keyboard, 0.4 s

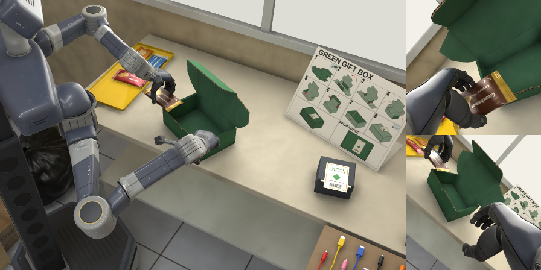R 11 1097 1014, 6 98 20, 31 -21 93, 47, tips 15 16 124, 21 78 125, 4 78 125, -13 78 121, -28 80 109. L -132 1127 1336, -1 100 0, -71 -1 -71, 67, tips 15 -4 124, 21 -86 125, 4 -87 125, -12 -87 122, -28 -82 109. Base. Camera 1263, 1 71 71, 100 -2 0

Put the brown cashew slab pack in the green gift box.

R> x1 L> d79 f5 s42 e5 x15
